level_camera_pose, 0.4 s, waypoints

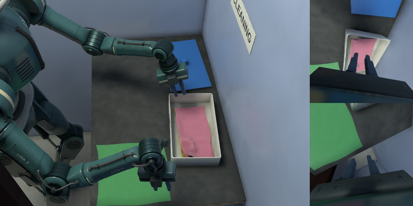R 29 1087 477, 19 98 -9, 98 -19 -9, 34. L 101 1079 867, 33 93 -17, 95 -33 3, 21. Base. Camera 1206, 0 80 60, 100 0 0
R507772369519598491598481491034 L525770467533593483595467503021 B500500500

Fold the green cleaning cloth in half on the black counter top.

R507772369518598491598481491034 L525770467533593483594467503021 B500501487
